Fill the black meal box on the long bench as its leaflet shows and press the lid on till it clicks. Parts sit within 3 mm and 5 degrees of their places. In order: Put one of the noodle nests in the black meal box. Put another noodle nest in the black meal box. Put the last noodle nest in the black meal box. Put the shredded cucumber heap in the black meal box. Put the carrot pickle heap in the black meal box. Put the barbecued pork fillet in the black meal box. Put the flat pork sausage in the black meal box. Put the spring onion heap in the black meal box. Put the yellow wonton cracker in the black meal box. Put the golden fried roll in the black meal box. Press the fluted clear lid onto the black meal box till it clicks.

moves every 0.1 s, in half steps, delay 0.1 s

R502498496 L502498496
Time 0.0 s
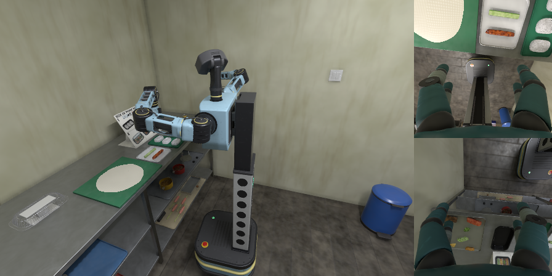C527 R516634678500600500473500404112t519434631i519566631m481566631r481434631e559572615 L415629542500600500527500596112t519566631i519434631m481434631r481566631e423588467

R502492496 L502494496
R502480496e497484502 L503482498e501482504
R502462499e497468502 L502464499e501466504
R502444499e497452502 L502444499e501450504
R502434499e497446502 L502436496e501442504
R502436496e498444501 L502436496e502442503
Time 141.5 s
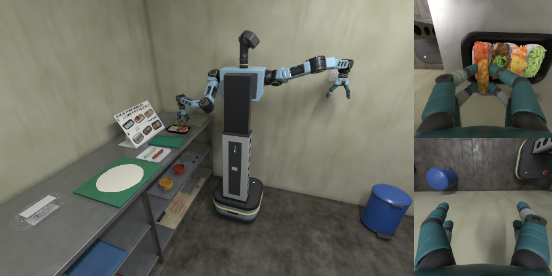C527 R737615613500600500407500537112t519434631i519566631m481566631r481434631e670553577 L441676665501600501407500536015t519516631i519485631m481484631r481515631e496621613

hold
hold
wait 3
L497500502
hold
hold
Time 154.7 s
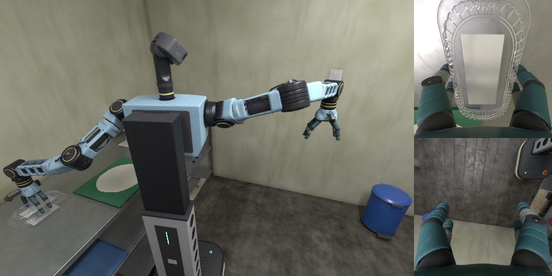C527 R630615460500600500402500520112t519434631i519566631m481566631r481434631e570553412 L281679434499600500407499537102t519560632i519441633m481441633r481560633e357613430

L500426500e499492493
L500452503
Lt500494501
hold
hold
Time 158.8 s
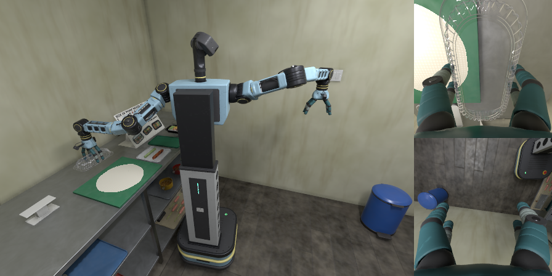C527 R662615538500600500402500522112t519434631i519566631m481566631r481434631e602553492 L313667518500600500408500540099t519557633i519442634m481443633r481558634e389612512

hold
L516502523500506500500
L537502550500514500500
L557502580500522500500
L573502600500528500500e544536491
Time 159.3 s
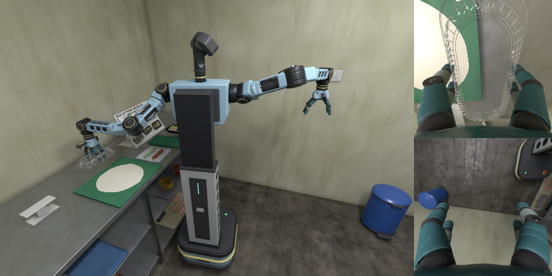C527 R662615538500600500402500522112t519434631i519566631m481566631r481434631e602553492 L318667525500600500411500545099t519557633i519442634m481442633r481557634e393615510

L582504611502532499500e543538497
L587504618502534499500i500508501r500492501e538536500
L587504618502534499500e529530505
L585504619502534499500e523526510
L587506618500534497500e515524513
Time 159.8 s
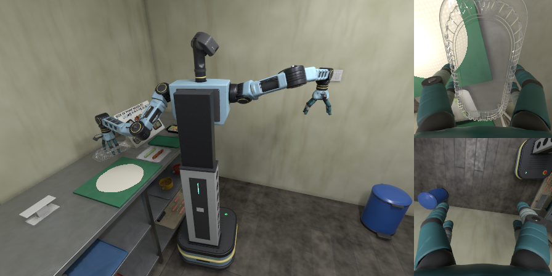C527 R662615538500600500402500522112t519434631i519566631m481566631r481434631e602553492 L333668545499600499422500563099t519557633i519442633m481442633r481557633e400621510

L586504620502534496500e509524518
L588504619500536497500e503522523
L588504619503536498500
L585504619502534499500e481508525
L585504619502534499500e467498526
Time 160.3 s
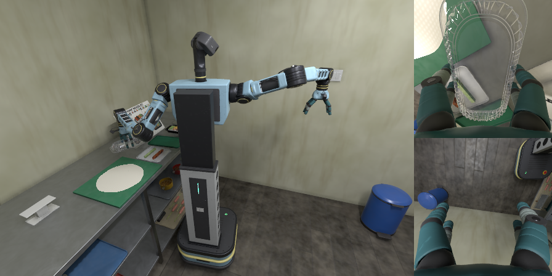C527 R662615538500600500402500522112t519434631i519566631m481566631r481434631e602553492 L353669572499600500442500581098t519557633i519443633m481442633r481557633e401626514

L587504618502534499500
L587504618502534499500e453494544
L587504618502534499500e445490553
L587504618500534497500e442490565
L587504618502536496500e435482576
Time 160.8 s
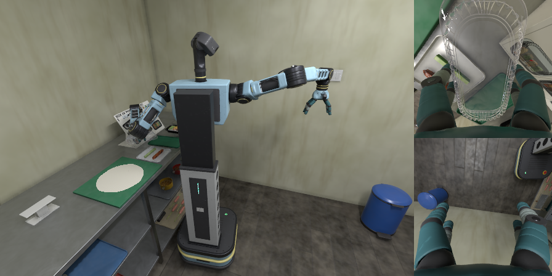C527 R662615538500600500402500522112t519434631i519566631m481566631r481434631e602553492 L370670596499600499463500593098t519557633i519443633m481442633r481557633e391624524

L585504616502534496500e440482590
L585504616502534499500e450488602
L585504616502534499500
L585502616502534499500
L585502616502534499500t500495501
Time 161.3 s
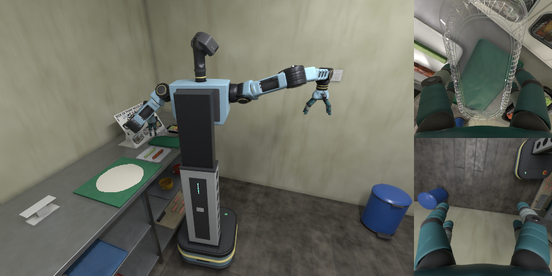C527 R662615538500600500402500522112t519434631i519566631m481566631r481434631e602553492 L388671621500600499487501599098t519557633i519443633m481442633r481557633e381622545

L584502617503534498500e502498626
L583502616504534499500e519502625
L583500616504534499500e537508623
L583500616503534500500e552510622
L584500617503534500500e565510619
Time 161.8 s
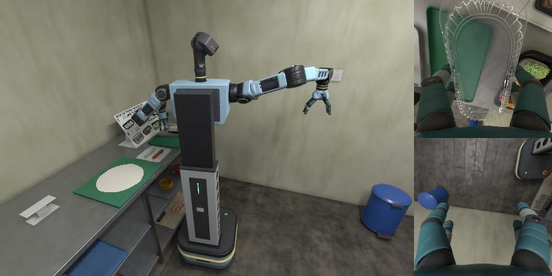C527 R662615538500600500402500522112t519434631i519566631m481566631r481434631e602553492 L404672642500600499509501600098t519557633i519442633m481442633r481557633e382622567

L583502616504534499500e576506613
L578504609504532499500
L572506599504530499500
L558510581503524500500
L545512561503520500500
